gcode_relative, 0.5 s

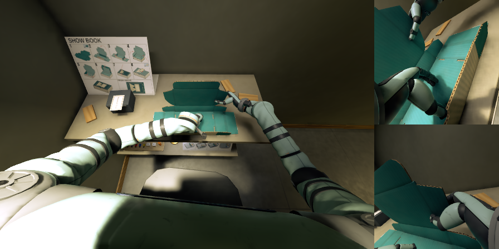R 518 -92 114, -9 92 -39, 99 11 4, 2, tips 14 37 100, 18 51 104, 3 52 104. L 424 -12 14, 0 0 -100, -94 34 0, 60, tips 12 -2 104, 17 -75 105, 3 -75 104. Base. Head 6 56. Camera 106 7 603, 47 5 -88, 10 -100 -1

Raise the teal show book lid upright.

T1 G91 G1 X-39.0 Y-4.6 Z-11.4 A-1.9 B-10.2 C4.1 S0.0
T1 M100 (thumb) -0.1 3.2 -0.7
T1 M100 (index) -0.1 -2.1 -0.6
T1 M100 (middle) 0.0 -2.8 -0.6
T2 G91 G1 X-0.9 Y24.5 Z6.9 A0.0 B0.0 C0.0 S58.7
T2 M100 (thumb) 0.1 1.3 -0.2
